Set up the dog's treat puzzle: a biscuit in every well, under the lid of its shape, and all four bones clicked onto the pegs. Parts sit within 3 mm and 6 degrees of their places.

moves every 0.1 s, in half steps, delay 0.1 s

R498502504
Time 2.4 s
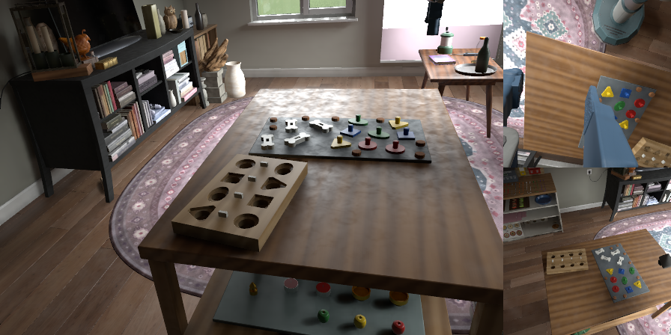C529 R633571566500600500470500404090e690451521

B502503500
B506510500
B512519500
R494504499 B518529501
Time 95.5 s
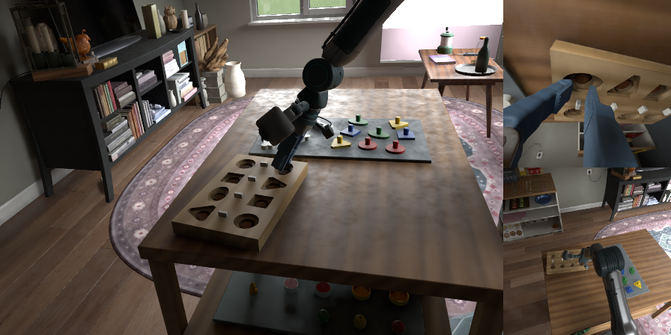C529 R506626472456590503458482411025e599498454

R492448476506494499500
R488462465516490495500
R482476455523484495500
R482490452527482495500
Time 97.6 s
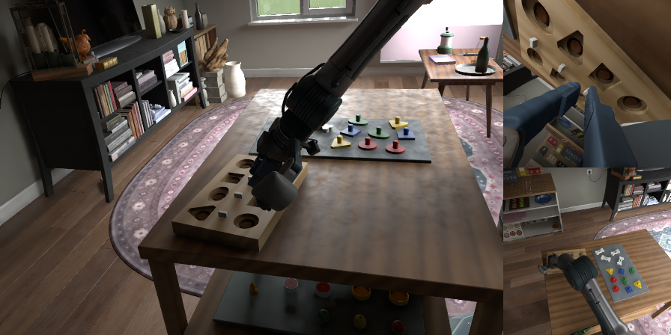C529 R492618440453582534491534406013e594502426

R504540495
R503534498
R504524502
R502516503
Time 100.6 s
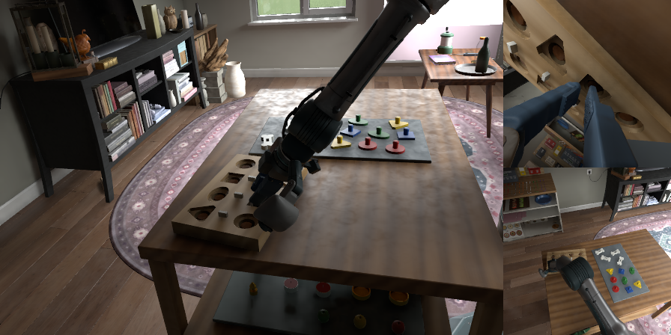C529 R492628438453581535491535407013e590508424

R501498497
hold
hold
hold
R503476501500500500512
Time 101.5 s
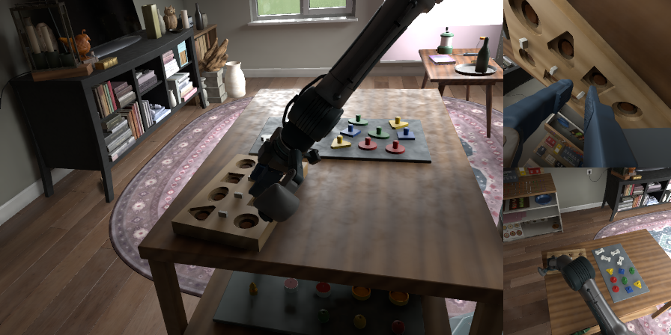C529 R492621439453582533493534406025e593503426

R563486571486472492500
R552500562489474493500
R537500545492482495500
R532500532495486496500
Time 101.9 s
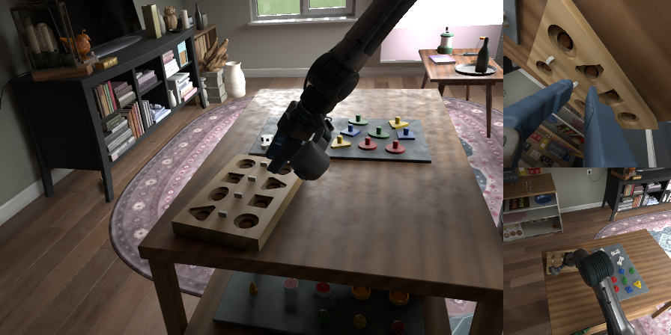C529 R503616452451586517511525404025e602492438

R532500532495488496500
R532498532495486496500
R531498535495486496500
R530498533495486496500
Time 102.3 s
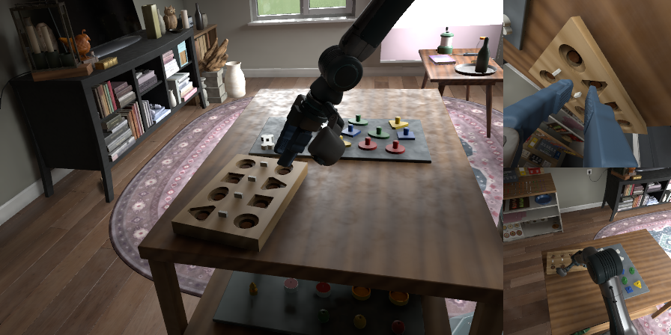C529 R509616459452587509521521405025e605490444

R530498533494486494500
R530498533494486494500
R539498544494482494500
R557498561490474492500
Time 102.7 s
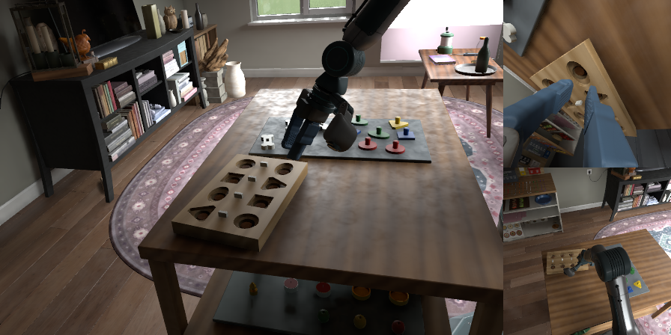C529 R515616466455589501531517406025e608488451

R568498576489468490500
R572498582490466487500
R574500581492466486500
R574500581492468486500
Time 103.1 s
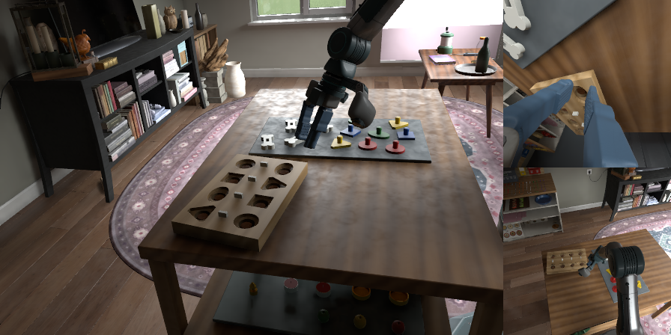C529 R528616481462591486550508414025e613488463

R574500581493468485500
R574500581495468484500
R569502577498474485500
R562504570498484489500
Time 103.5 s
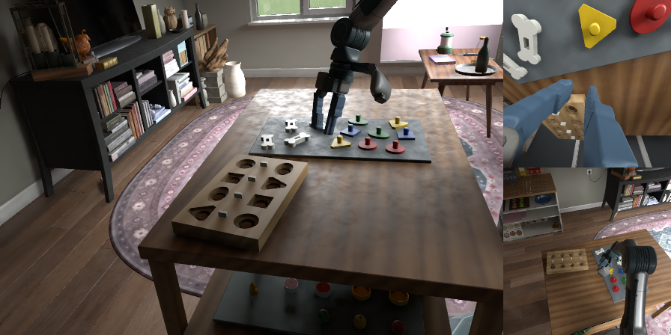C529 R543616498475593472569497428025e616491475

R547510553500492493500
R533518534
R517520516
R508514505
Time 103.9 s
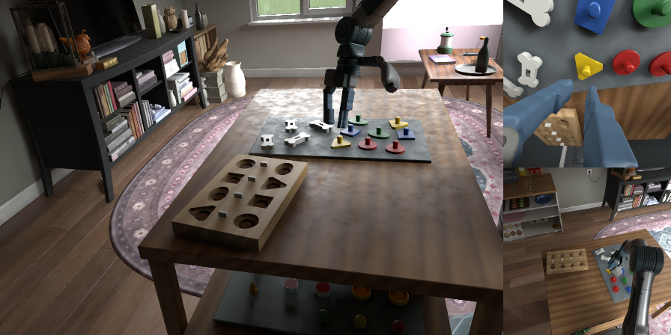C529 R553619509482593469575493434025e618494483

R503508501
hold
hold
hold
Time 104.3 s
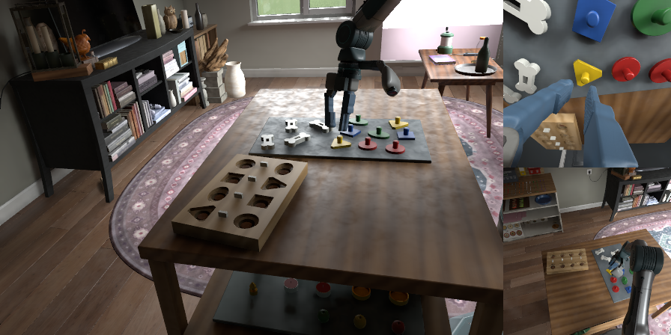C529 R554621510483594470575493434025e618495484

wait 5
R501496494
hold
R501498497
hold
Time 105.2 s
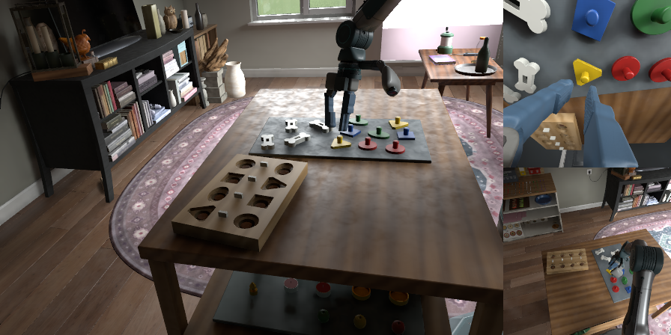C529 R554621510483594470574493434025e618495484

R502500499
R505512497501500502500
R506526494
R506532494
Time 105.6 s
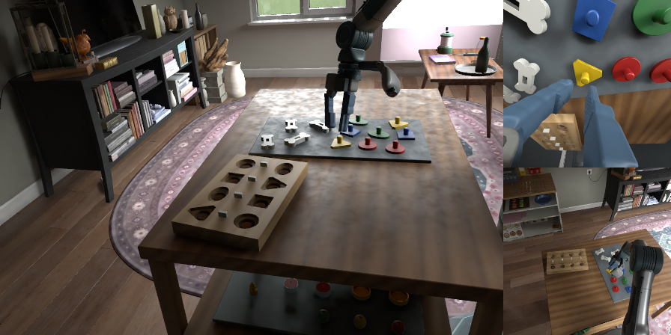C529 R554622510482594470575493434025e617495484

R502530496
R503522498
R502514499
R502506499
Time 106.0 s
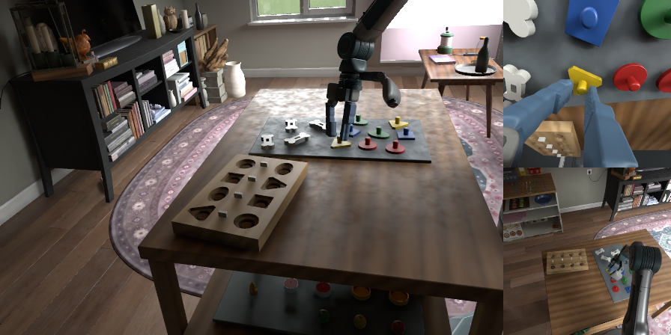C529 R554629510482594470575493434025e615498486

hold
hold
hold
R502496496500500500488
hold
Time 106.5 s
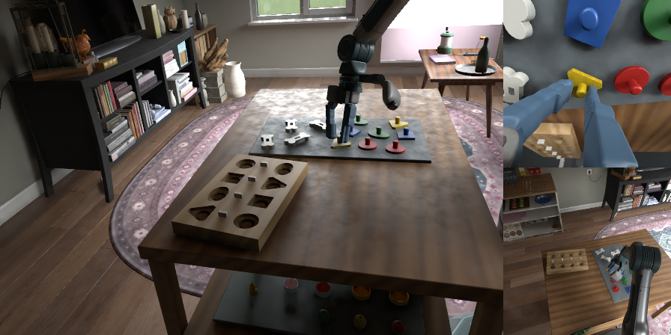C529 R554630510482594470575493434025e615499486

hold
hold
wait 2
R501474497
R496452493
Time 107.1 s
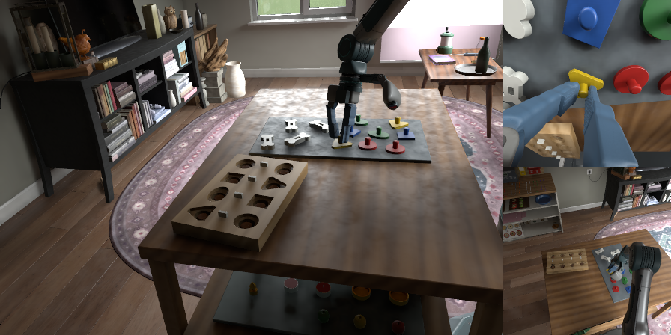C529 R554630510482594470575493434015e615499486

R475440475500504500500
R453448454500510500500
R430466437500518500500
R421486429500526500500
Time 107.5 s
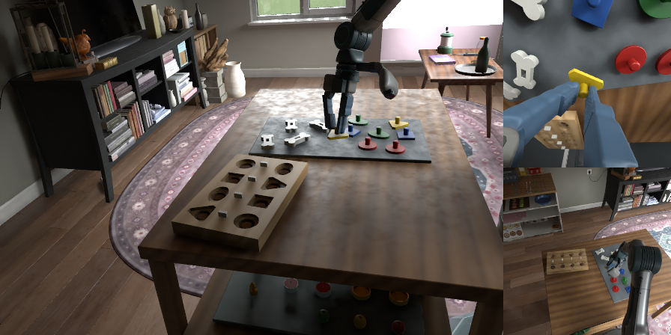C529 R549620505481594471572493431015e616494480

R416496425498530501500
R418496424499532503500
R418496424499532503500
R418496424499532503500
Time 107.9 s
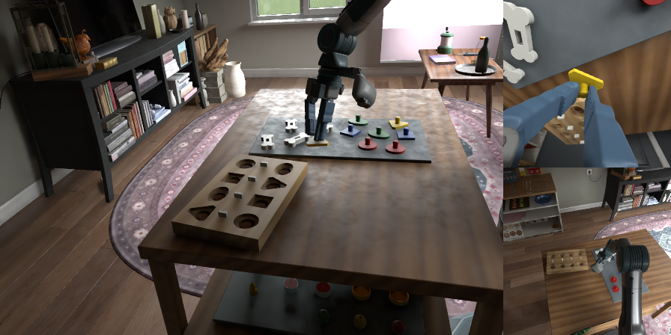C529 R532619490476594475557493418015e610494471

R416498425499532503500
R416498425501532502500
R417496427500530500500
R417496427498530501500
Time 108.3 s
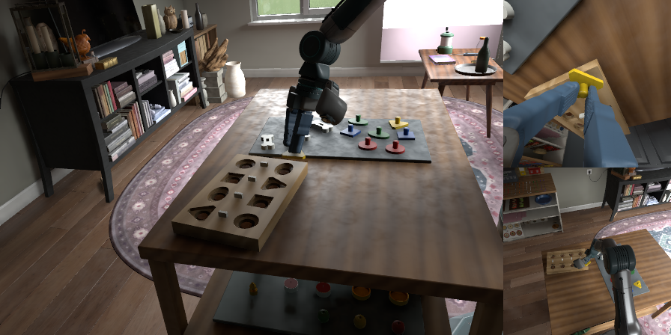C529 R514619475471594482536493407015e603496461

R420498427499532503500
R419496426499532503500
R419496426499532503500
R418496428499530503500
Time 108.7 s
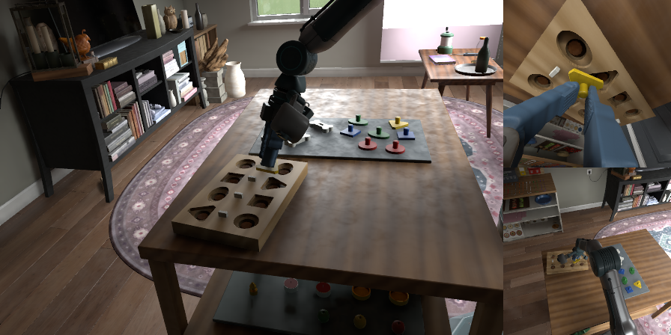C529 R497618460468594489514493401015e595502451

R418498428501530502500
R420496427501532502500
R420496427499530503500
R421496429499526503500
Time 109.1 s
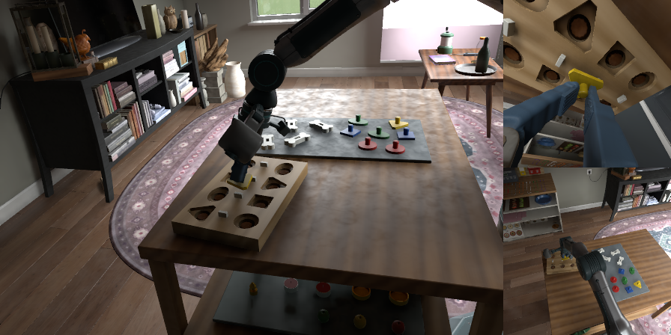C529 R479619444466594497491494401015e586513441

R427500435499518503500
R436504443499510503500
R457512461
R476520477
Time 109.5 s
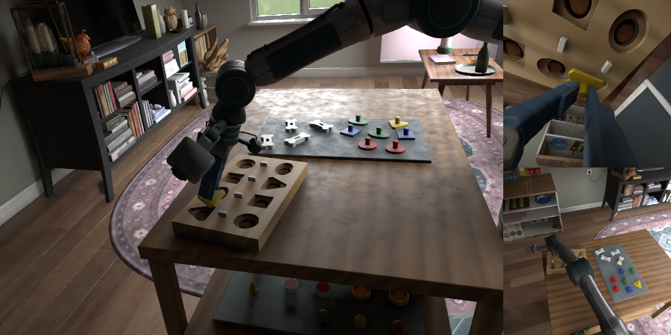C529 R463619431466594502477494403015e577531432

R490518492
R499510498
hold
hold
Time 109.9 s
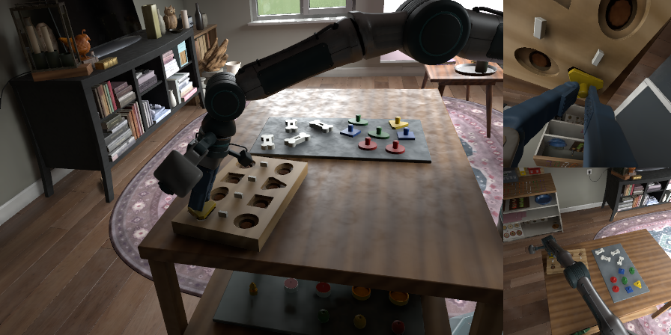C529 R460623427465594502477493403015e575539431

R503498501
hold
hold
hold
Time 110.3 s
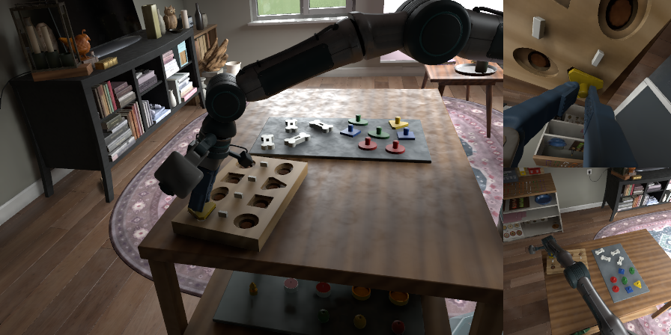C529 R460623427465594502477493403015e575539431

hold
hold
R505496504
R506496506
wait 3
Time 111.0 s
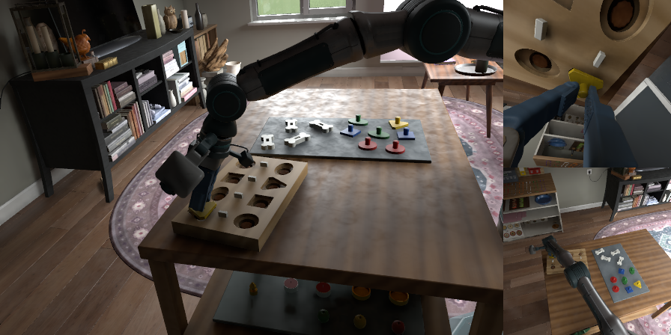C529 R460623428465594502477493403015e575538431

R502498503
R501500506
R501504506
R504506502
R506508501
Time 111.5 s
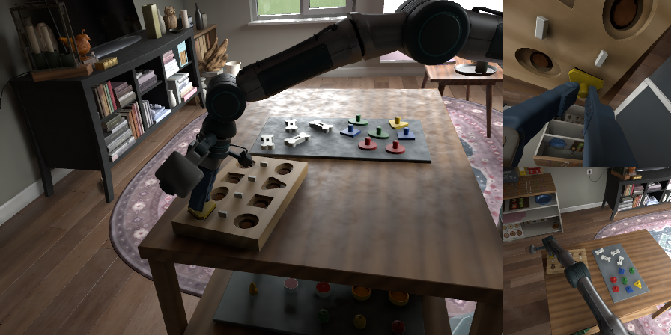C529 R459624428465594502477493403015e575539431

R504508502
R504508502
hold
R507502503500500500497
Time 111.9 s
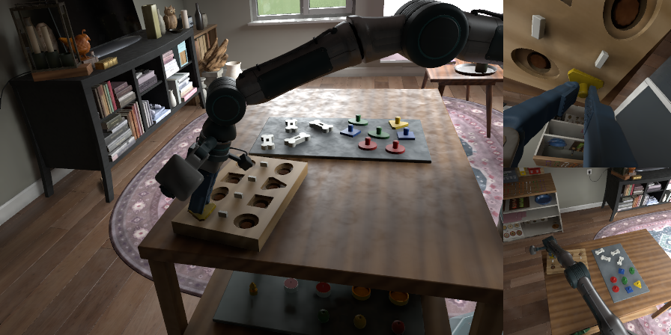C529 R459625428465594502477493403015e574540431

hold
hold
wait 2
R504496502500500500500
hold
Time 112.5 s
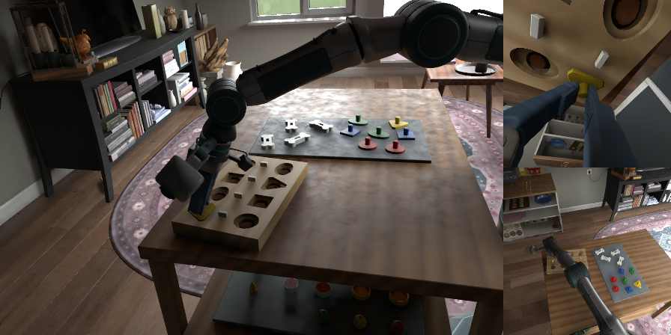C529 R459626428464593502477493403015e575540431

hold
hold
hold
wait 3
R504496500500500500510
